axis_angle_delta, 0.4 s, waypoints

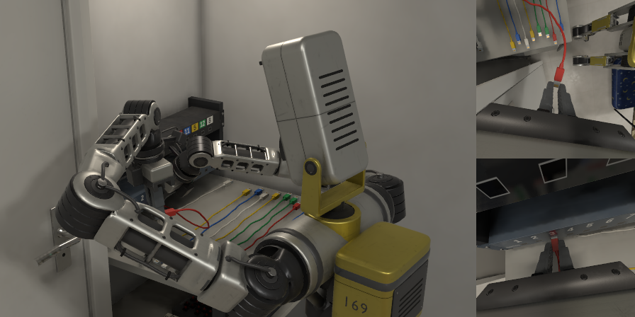R 627 -130 91, 64 8 -77, 12 -99 0, 13. L 380 113 226, -3 -12 -99, -95 30 -1, 10. Base. Camera -525 983 832, 58 -73 -37, -78 -63 0

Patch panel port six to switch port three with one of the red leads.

right position: 1.0 0.0 0.0; rotation: 0.22 -0.98 -0.01 1.2; gripper: 0.0
left position: 0.1 0.0 -0.1; rotation: -0.29 0.96 0.02 0.1; gripper: 0.0
base: 0.0 0.0 0.0
